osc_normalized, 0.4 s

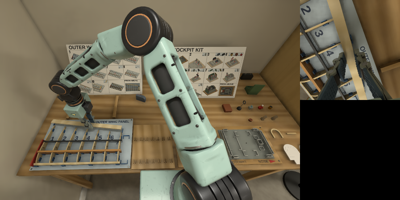R 343 429 915, 0 0 -100, 99 -12 0, 21. Base. Head -1 52. Camera -5 134 1535, 62 -1 -78, -1 -100 0

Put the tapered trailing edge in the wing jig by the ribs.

[-0.004, 0.004, -0.059, 0.000, 0.000, 0.000, 1.00, 0.000, 0.000, 0.000, 0.000, 0.000]
